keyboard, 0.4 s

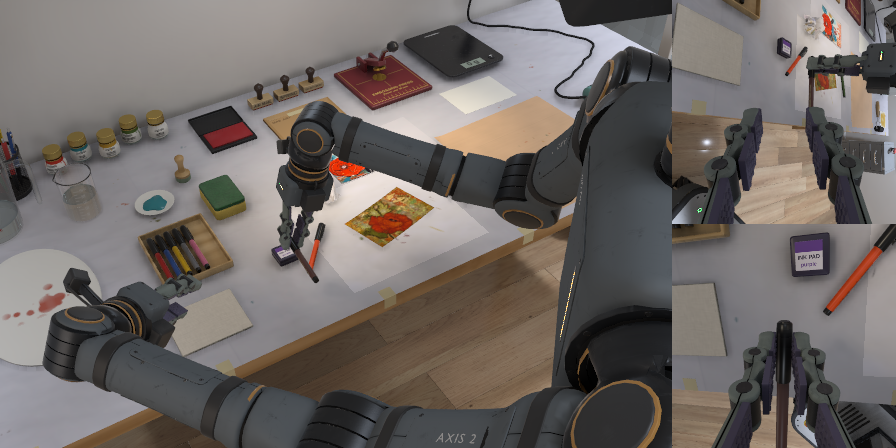R -115 864 956, -25 97 3, 89 21 40, 11. L -247 753 715, 27 55 79, 52 -77 36, 34. Camera 975, -3 66 75, 100 5 0

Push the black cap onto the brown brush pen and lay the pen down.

R> d68 f40 w54 i6 l6 x11
